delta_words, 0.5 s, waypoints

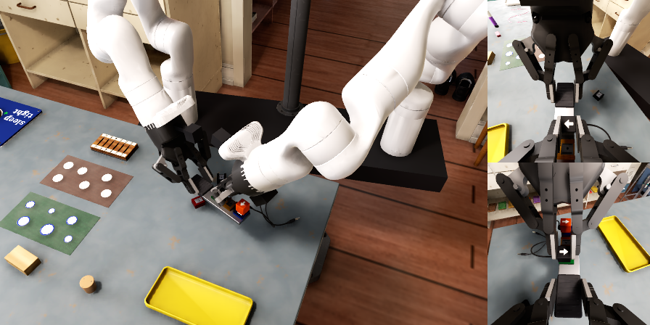R -98 615 546, 46 80 -38, -64 0 -77, 34. L -42 599 509, -48 78 40, 64 1 77, 19. Camera 728, 0 72 69, 100 1 0

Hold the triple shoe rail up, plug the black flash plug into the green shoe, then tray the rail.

R up 1 close 34 L right 0 tipaway 0 open 17
